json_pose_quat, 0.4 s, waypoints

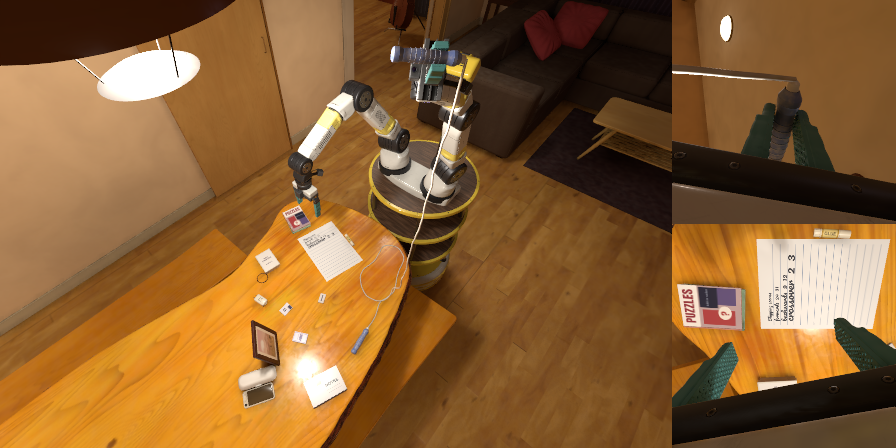R 633 -199 1020, 0 0 -100, 0 100 0, 110. L 667 314 1841, 66 43 61, -50 -34 79, 22. Camera 1167 581 2104, -40 -46 -79, -70 71 -6
{"right": {"position": [0.633, -0.199, 1.020], "rotation": [0.001, 0.000, -1.000, 0.000], "gripper": 0.110}, "left": {"position": [0.667, 0.314, 1.841], "rotation": [0.423, 0.212, 0.388, 0.791], "gripper": 0.022}}

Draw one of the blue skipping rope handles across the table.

{"right": {"position": [0.633, -0.200, 1.020]}, "left": {"position": [0.666, 0.314, 1.841], "gripper": 0.000}}
